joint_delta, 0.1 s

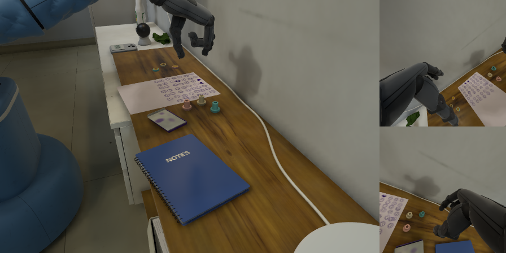R joints 39 22 -12 94 16 -75 29, 664 -295 194, 3 13 -99, 97 -24 0, 25, tips 17 18 124, 26 74 125, 6 44 75, -13 40 67. L joints 94 16 -75 104 44 -98 78, 598 9 381, 0 0 -100, -100 0 0, 96, tips 17 13 122, 29 -106 123, 6 -107 125, -18 -107 121. Torso joints 160. Camera 467 -859 380, 26 80 -55, 95 -32 -2

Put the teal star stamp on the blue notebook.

R565460488387475546508499t500500500i500500500m500500499r500499499
